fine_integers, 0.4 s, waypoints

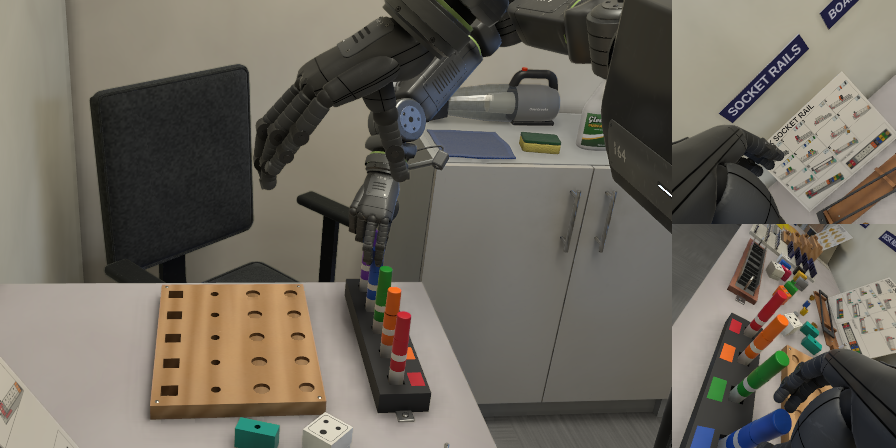R 366 -269 133, 0 0 -100, 41 91 0, 34, tips 13 17 104, 20 64 105, 5 64 105, -8 34 55, -18 33 50. L 529 265 486, 0 0 -100, -100 0 0, 81, tips 13 10 103, 18 -89 104, 3 -90 105, -11 -90 102, -24 -88 86. Base. Camera 621 836 720, -15 -89 -43, -99 13 7
36575,-26874,13281,6581,30717,-34,3425,1278,1729,10433,1970,6401,10477,504,6427,10501,-836,3379,5513,-1809,3258,4989,52896,26502,48646,22205,-22209,-26,8060,1263,1034,10330,1775,-8904,10425,337,-8954,10525,-1056,-9012,10210,-2367,-8787,8574,0,0,0

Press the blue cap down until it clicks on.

36595,-26869,12970,4542,31122,-31,2751,1266,2192,10402,1970,5962,10517,501,5948,10489,-834,3376,5495,-1750,3256,4978,52888,26531,48626,22193,-22196,-12,8060,1263,1034,10330,1775,-8904,10425,337,-8954,10525,-1056,-9012,10210,-2367,-8787,8574,4,9,2
